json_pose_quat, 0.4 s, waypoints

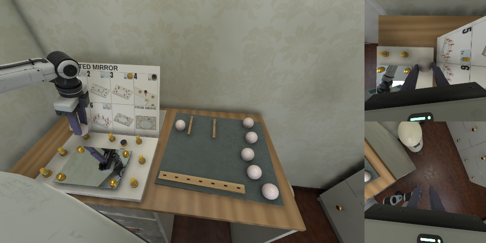R 356 -384 923, 0 0 -100, -35 -94 0, 27. L 344 580 910, -12 22 -97, 87 49 0, 44. Base. Head 26 44. Camera 144 36 1345, 65 31 -70, 44 -90 0
{"right": {"position": [0.356, -0.384, 0.923], "rotation": [0.001, 0.984, -0.178, -0.001], "gripper": 0.027}, "left": {"position": [0.344, 0.580, 0.910], "rotation": [0.110, -0.501, -0.856, -0.066], "gripper": 0.044}, "base": [0.000, 0.000, 0.000], "head": [0.451, 0.769]}

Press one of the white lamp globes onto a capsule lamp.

{"left": {"position": [0.291, 0.585, 0.938], "rotation": [0.108, -0.545, -0.829, -0.070], "gripper": 0.034}, "head": [0.449, 0.769]}
